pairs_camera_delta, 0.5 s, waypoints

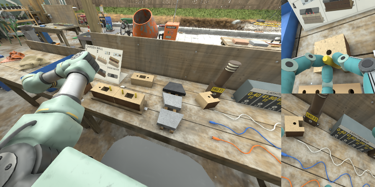R 562 -24 283, 28 -8 96, 93 25 -25, 142, tips 0 -82 147, 71 41 147, -71 41 147. L -494 -92 683, 5 -19 98, 100 5 -4, 11, tips 0 16 147, 10 -7 143, -9 -7 142. Base. Head 21 44. Camera 1368, 0 -71 -70

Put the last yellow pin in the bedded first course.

R: position x=+1 y=+1 z=+0 | L: position x=+175 y=-10 z=-17 rotation rx=-2.0 ry=+11.8 rz=+11.7 grip=-11 thumb thumb_x=+0 thumb_y=-5 thumb_z=-2 index index_x=-2 index_y=+3 index_z=-1 middle middle_x=+1 middle_y=+3 middle_z=-1 | base forward=+0 left=+0 turn_left=+0.0
